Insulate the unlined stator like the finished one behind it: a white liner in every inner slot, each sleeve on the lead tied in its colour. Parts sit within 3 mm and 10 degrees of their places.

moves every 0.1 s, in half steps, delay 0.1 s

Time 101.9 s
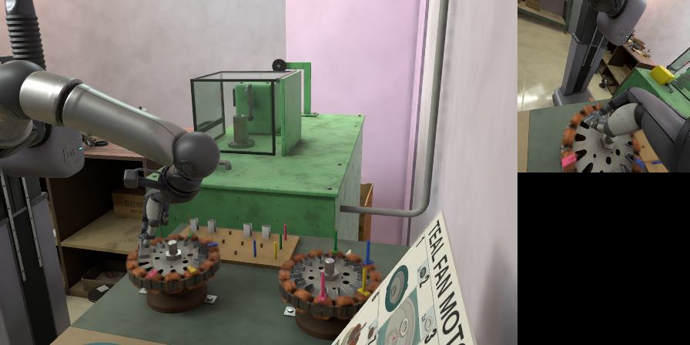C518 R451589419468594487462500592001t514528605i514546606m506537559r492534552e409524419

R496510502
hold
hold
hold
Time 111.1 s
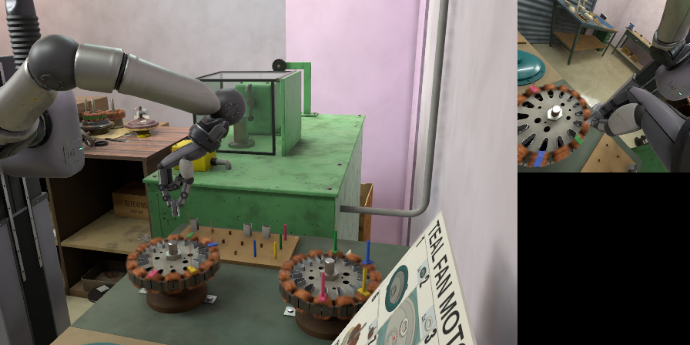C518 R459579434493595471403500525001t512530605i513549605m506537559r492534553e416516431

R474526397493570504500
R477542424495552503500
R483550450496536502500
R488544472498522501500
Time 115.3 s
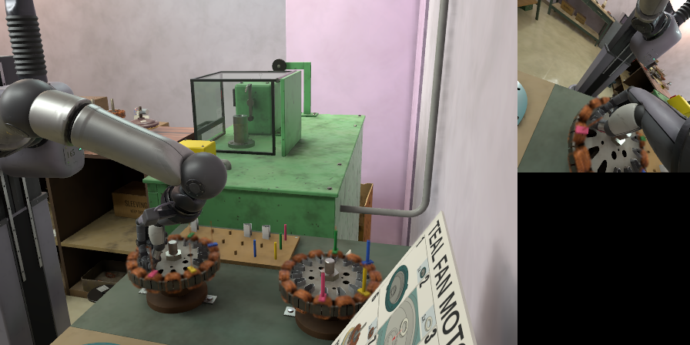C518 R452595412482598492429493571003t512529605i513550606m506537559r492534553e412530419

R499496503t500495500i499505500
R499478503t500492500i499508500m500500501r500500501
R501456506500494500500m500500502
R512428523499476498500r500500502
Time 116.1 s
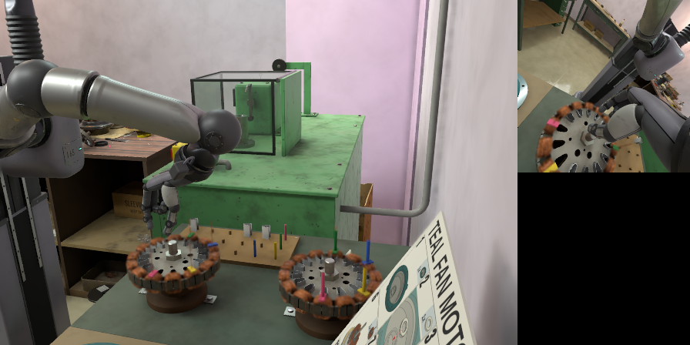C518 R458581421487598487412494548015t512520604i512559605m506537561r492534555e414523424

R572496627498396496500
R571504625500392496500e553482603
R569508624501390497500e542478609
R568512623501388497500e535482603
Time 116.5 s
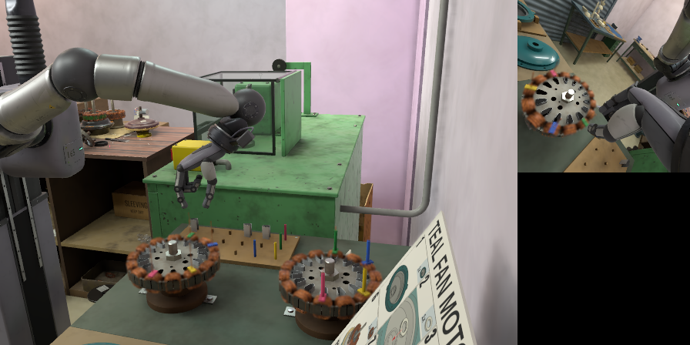C518 R471580442498598482401496489015t512520604i512559605m506537562r492534555e424520440

R569520620503390496500e528492594
R567534616503394496500
R564550611503400496500
R555566593504412498500
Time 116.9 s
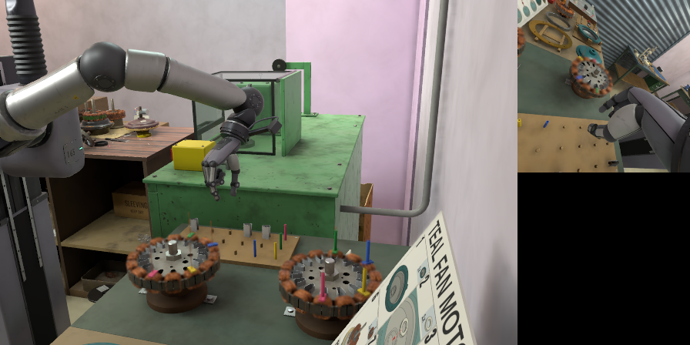C518 R483585463511598486428498431015t512520604i512559605m506537562r492534555e430518457

R543578575504426498500
R527580547504444498500
R515576528502460499500
R506558512502476499500
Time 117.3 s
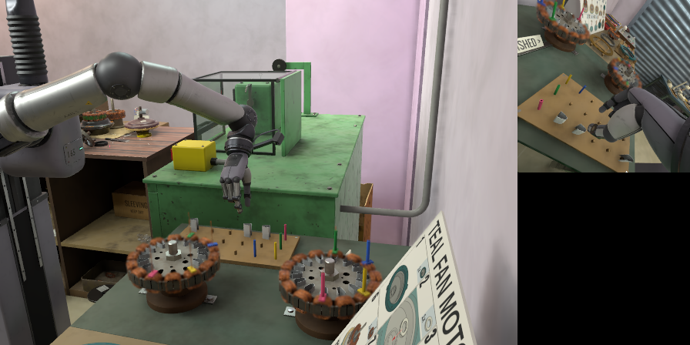C518 R491599475516599494465500406015t512520604i512559605m506537562r492534555e434524466

R501540506500486500500
R498522501
R498510501
hold
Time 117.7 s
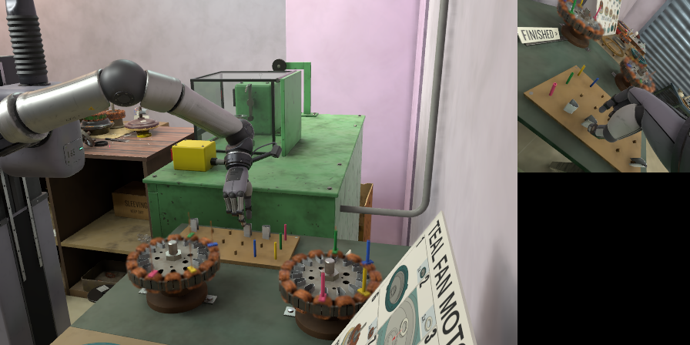C518 R491605476516599495471500404015t512520604i512559605m506537562r492534555e435527466

hold
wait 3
R498510501t500505500i500494500
R498520501501502497500
R498522501t500505500i500494500
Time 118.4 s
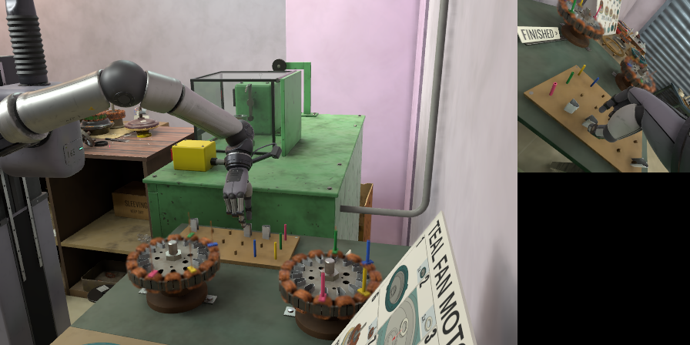C518 R491606476516599495471500404012t512522605i512557606m506537562r492534555e435528466

R498516501500502500500t500504500i501494500
Rt500504500i501494500
Rt500504500i501494500
Rt500505500i501494500
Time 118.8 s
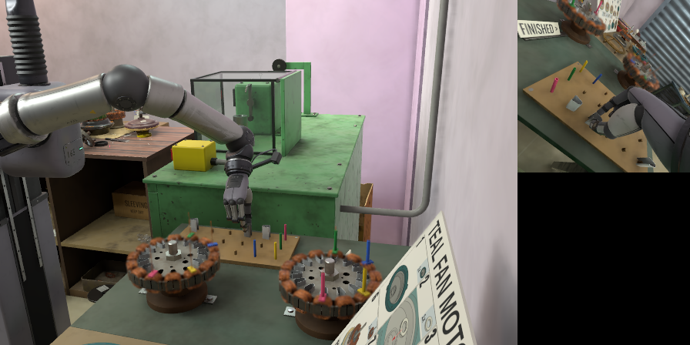C518 R491609476517598495470500405005t513526605i513551606m506537562r492534555e436529466

Rt500505500i501494500
Rt500503499i500496498r500500499
R499496503m500500499r500500498
R498482501m500500498
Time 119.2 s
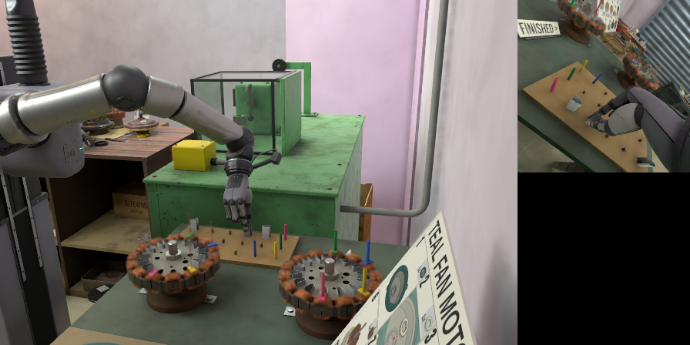C518 R491609476516598495470500405001t512528605i514547607m506537562r492534555e436529466

R497460499499504498500r500500498
R491430487499516498500
R481408472498530496500
R465402441497550495500
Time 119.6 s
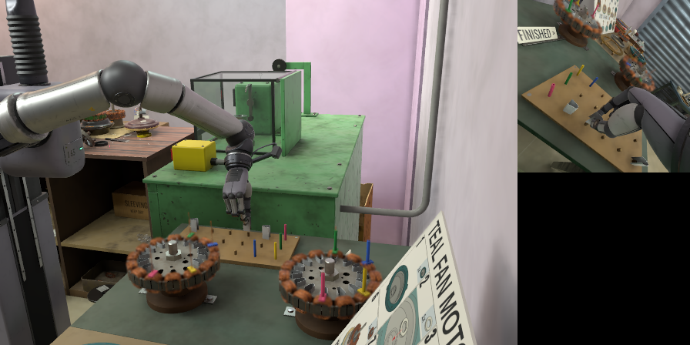C518 R491601475517598494465500406002t512528605i513547605m506537560r492534553e434524464

R450410416496564493500
R439428394495576494500
R434444385495582494500
R433456384493586495500
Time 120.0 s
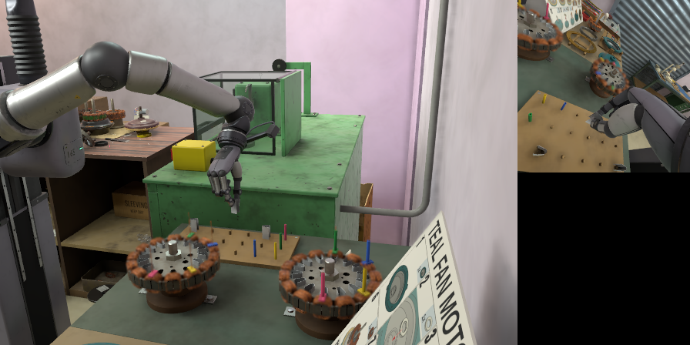C518 R484588463517598487438500422002t512528605i513547605m506537560r492534553e430517457

R433462384491588496500
R435464383489588497500e463488438
R434466381490588498500e463492438
R434474381490582498500
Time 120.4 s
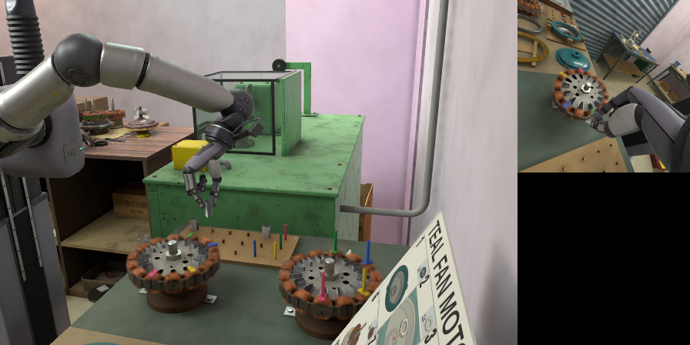C518 R473581442510596475407500463002t512528605i513547605m506537560r492534553e423514444

R436488385491576500500
R444512396492564502500
R455534413494552501500
R468550438494538501500
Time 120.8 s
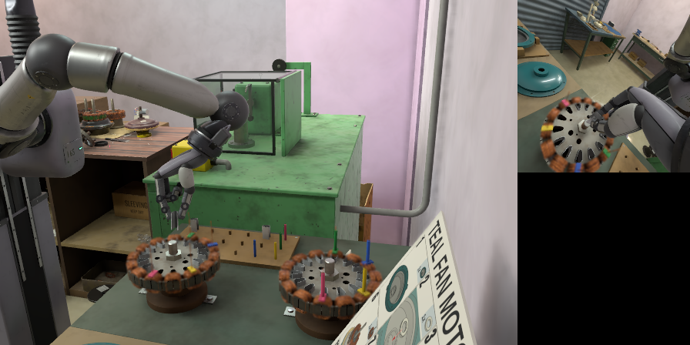C518 R462579421498595468400500508002t512528605i513547605m506537560r492534553e417515434

R480554461496528500500
R490544480
R495532491498508501500
R496518497
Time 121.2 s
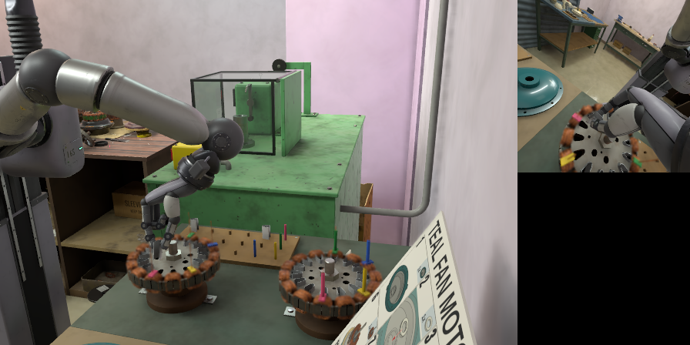C518 R457587412491594467404500527002t512528605i513547605m506537560r492534553e417520429

R497510499
hold
hold
hold
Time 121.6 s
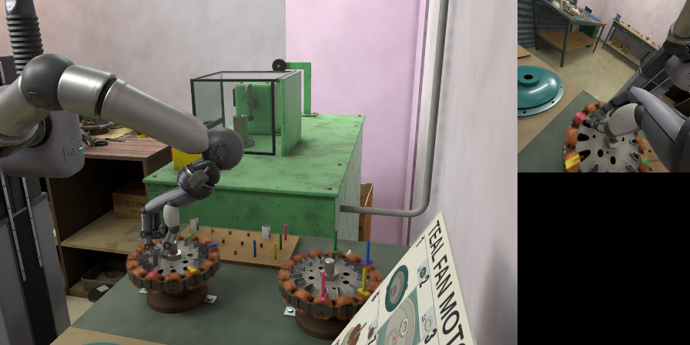C518 R457590411490594467404500529002t512528605i513547605m506537560r492534553e417522429

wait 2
R500502500498508496500
R502506499496514493500
R502508499495512494500
R501506502494506496500
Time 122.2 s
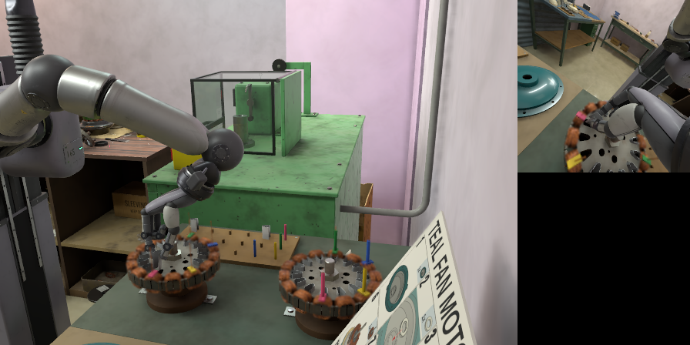C518 R457591411491594466406502533002t512528605i513547605m506537560r492534553e417522428

R500504504
R501502506
R499500503508500498500
R498498496518500495500
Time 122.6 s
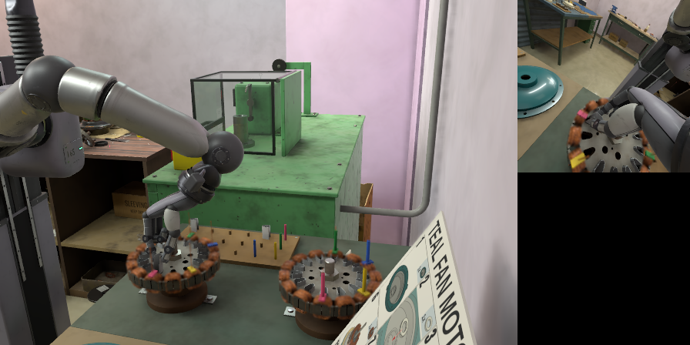C518 R457592411491593464406504534002t512528605i513547605m506537560r492534553e418522429

R496498493525500492500
R495500491527500491500
R496500493523500493500
R497500495518500495500
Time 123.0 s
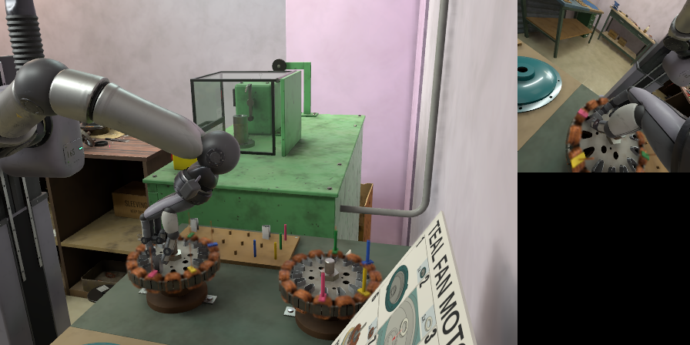C518 R457592410495597478406503535002t512528605i513547605m506537560r492534553e415524425

hold
hold
R498498501
hold
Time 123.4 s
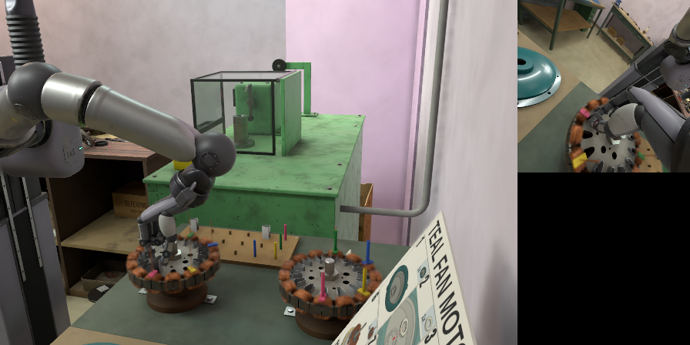C518 R457592410496599484406502535002t512528605i513547605m506537560r492534553e414524424

hold
R498500501
R498504501
R498510501
R499512503
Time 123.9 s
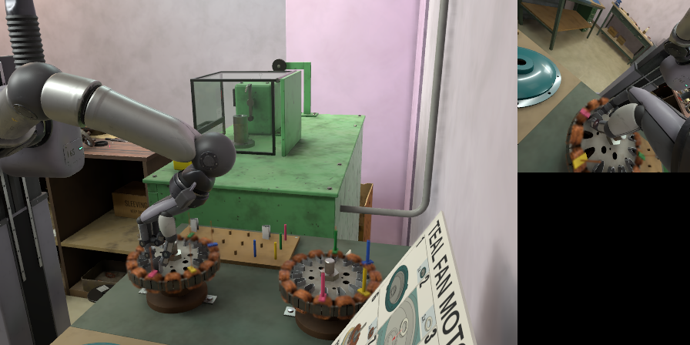C518 R457593410496599483406502535002t512528605i513547605m506537560r492534553e414525424

R499512503
hold
hold
hold
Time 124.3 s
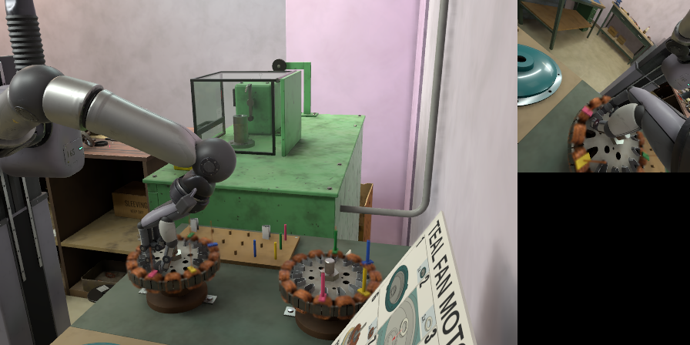C518 R457595410496599483406502535002t512528605i513547605m506537560r492534553e415526424

Rt501503499i500498500m500500499
R498500501t500501500i500499500
Rt500499500i500500499m500500501
R498502501t500498500i500501499m500500501
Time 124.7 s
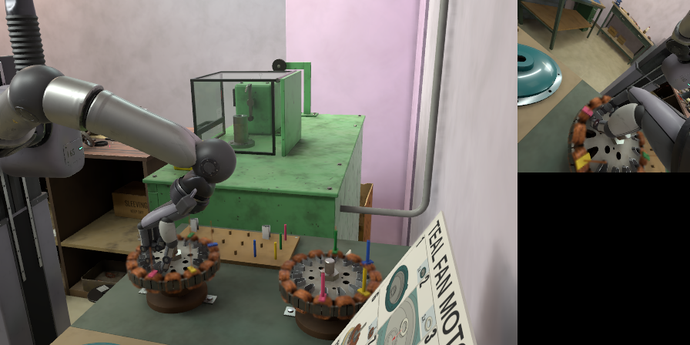C518 R457595410496599483406502535002t513528604i513548606m506537559r492534553e415526424

Rt500497500i500503500
Rt500496500i499504500
R499494503t500493500i499509500r500500501
R499478503t500495500m500500501r500500502
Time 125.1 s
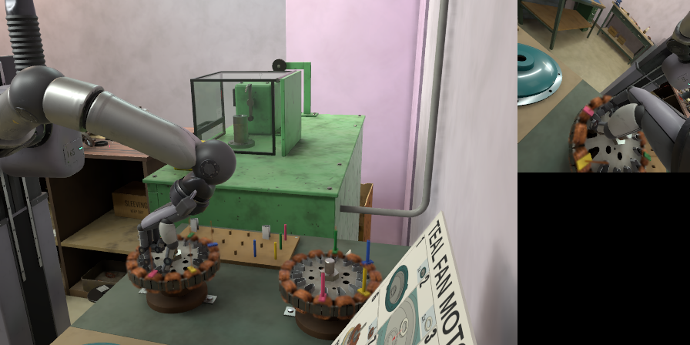C518 R457596410496599483406502535006t512525605i513550605m506537560r492534553e415526423

R498458505500496500500i499508501
R498426517500482500500i500506501m499500501
R499406537500466500500i500502500m499500501r500500501
R501410576500448500500
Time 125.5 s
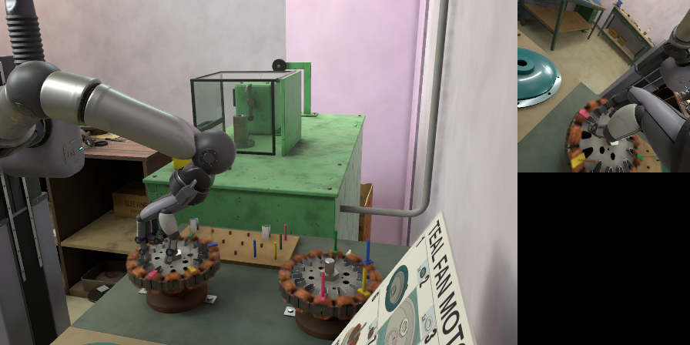C518 R457588411497599484405502530015t512520605i513559606m505537561r492534555e412520424

R501434612498434501500
R502472639498422501500
R501504646499416503500
R502530643499412503500
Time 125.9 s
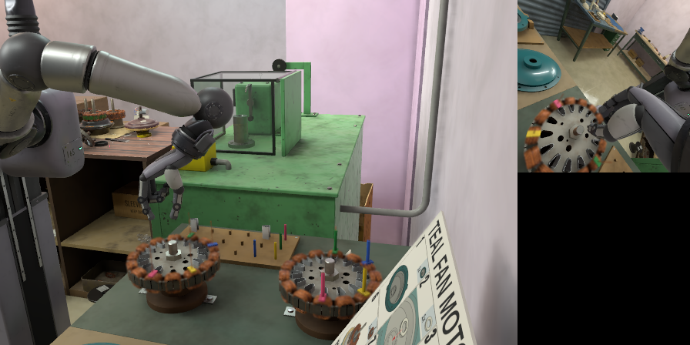C518 R458578429504598483400502491015t512520605i513559605m505537562r492534555e412511431

R501542641501410502500
R503550640501408502500
R502552639501410502500
R502552639500414500500
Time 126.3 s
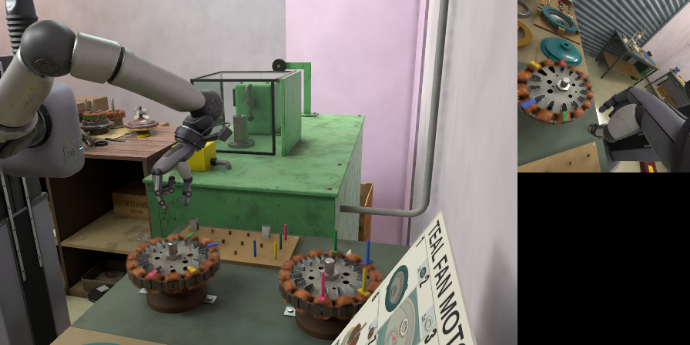C518 R459585453511598486419501441015t512520605i513559605m505537562r492534555e418509442

R503552636500420500500
R502550625500432500500
R501550607500444500500
R501552580502458499500
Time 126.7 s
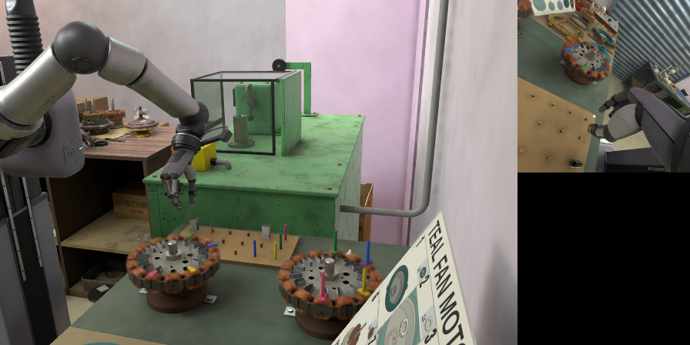C518 R459593474515598491450500413015t512520605i513559605m505537562r492534555e424510452

R501554554502470499500
R499546530500482500500
R500534513
R500518504
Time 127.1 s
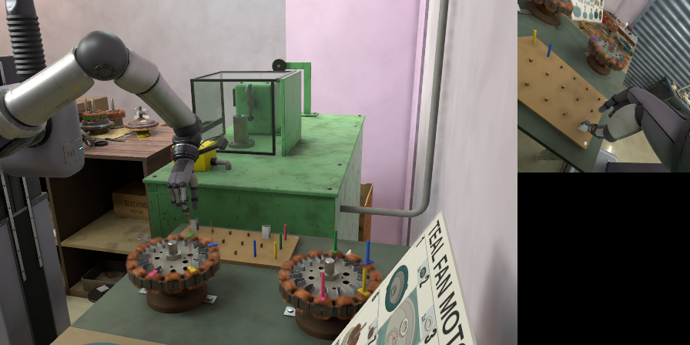C518 R460603485517598495470500404015t512520605i513559605m505537562r492534555e429515462

R498510501
hold
hold
hold
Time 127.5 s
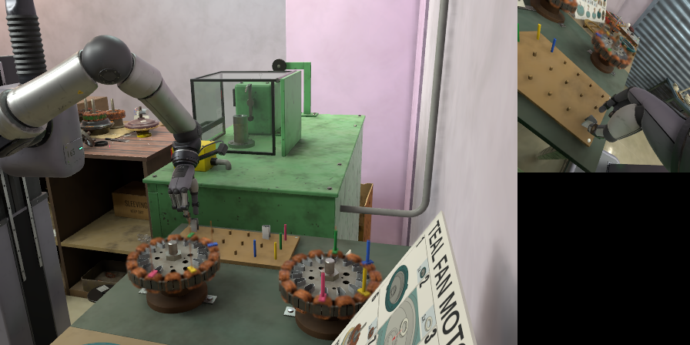C518 R460605485517598495471500404015t512520605i513559605m505537562r492534555e430515462

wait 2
R500510500t501506500i500496500
R499520503
R499524503
R499516503t500505500i500496500
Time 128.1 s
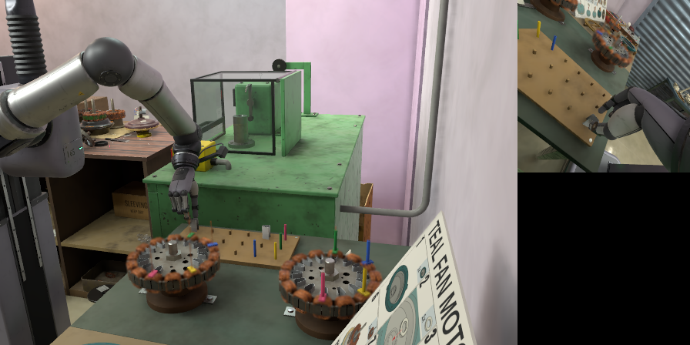C518 R460607485517598495471500404009t513525605i513556605m505537562r492534555e430516462

R498508501t500504500i500496500
Rt499504500i500496500
Rt499505500i500496500
R500500500t500505500i501496500
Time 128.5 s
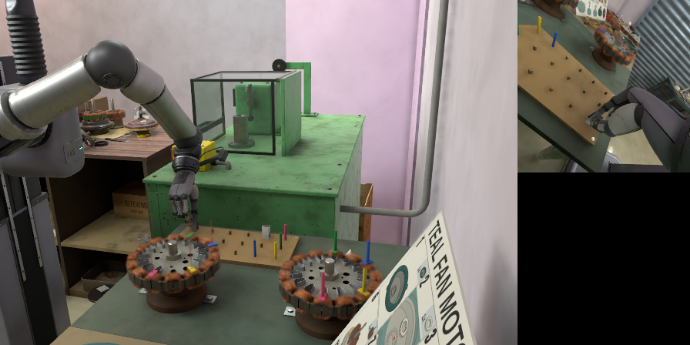C518 R460609485517598495471500404003t513529605i513552605m505537562r492534555e431518463

Rt500505500i500495500
R500496500t500502499i500498499
R498482501t500503499i500498499m500500499r500500499
R500460500500502500500m500500498r500500498
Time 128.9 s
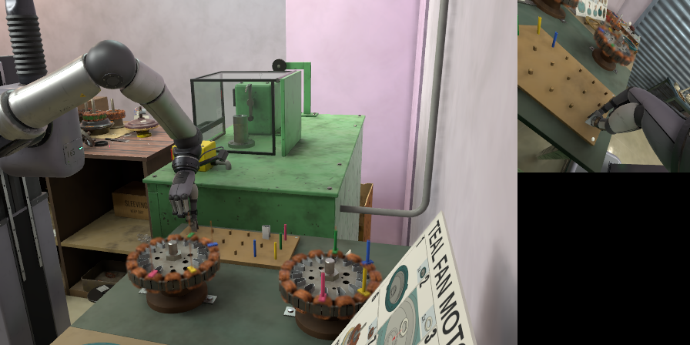C518 R460608485517598495471500404000t512531605i513550606m505537562r492534555e431518463

R500426491501510497500
R500400478500520496500t501503499r500500498
R499386446497534495500
R500388417497544495500
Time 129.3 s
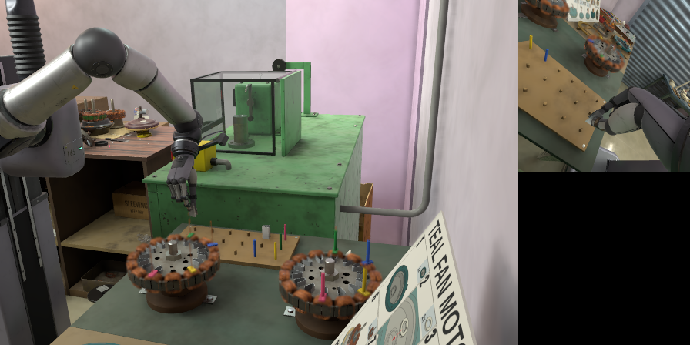C518 R460596483518598494464501407000t512531605i513550605m505537560r492534553e427512459

R500404387495554494500
R503426370495560494500
R501448358492564493500
R503462352492566493500
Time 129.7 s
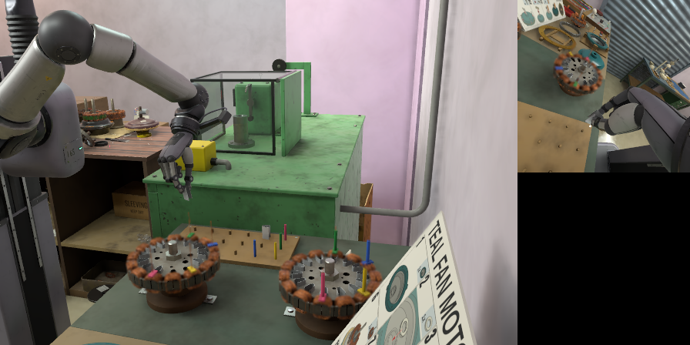C518 R460579460518597484433500426000t513531605i513550605m505537560r492534553e416504445

R504474350492564493500
R504480350490564494500
R503494352491560496500
R504506359489556497500
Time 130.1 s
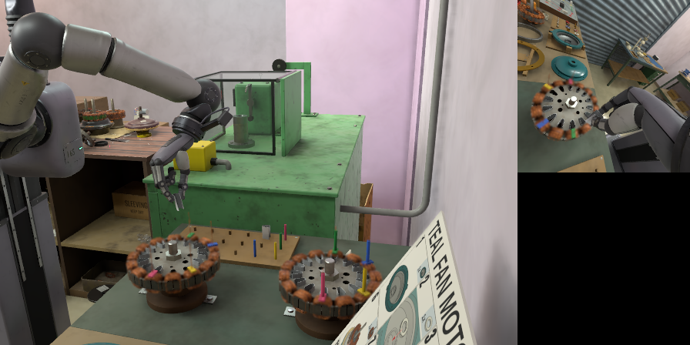C518 R461576437514596475412501452000t513531605i513550605m505537560r492534553e412506437

R503528375492546497500
R503544397493536499500
R504558428495526498500
R502558456495518498500
